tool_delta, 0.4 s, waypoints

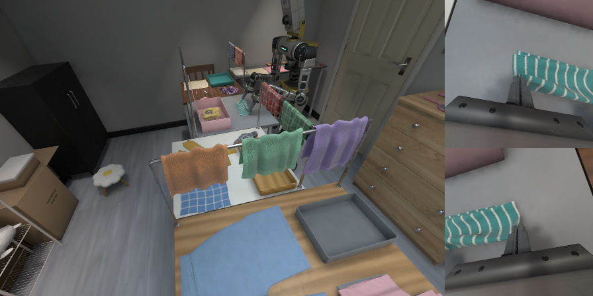R 148 747 1633, -49 86 -10, -20 0 98, 2. L 192 747 1415, -50 86 -10, -20 0 98, 2. Base. Camera 1583, -4 64 77, 100 6 0

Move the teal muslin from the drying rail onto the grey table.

R485500511500490500501 L485500511500490500501 B500500500
